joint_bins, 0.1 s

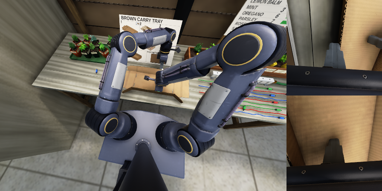R joints -32 39 1 124 -75 29 9, 393 -36 15, 35 0 -94, 94 0 35, 0. L joints -17 69 18 51 -24 88 -52, 522 -36 51, -32 -1 -95, -95 -1 32, 0. Torso joints 453. Base. Camera 29 10 642, 38 7 -92, 18 -98 0

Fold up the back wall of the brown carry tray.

128 128 128 128 128 128 128 0 128 124 128 137 129 123 131 1 128 128 128 128
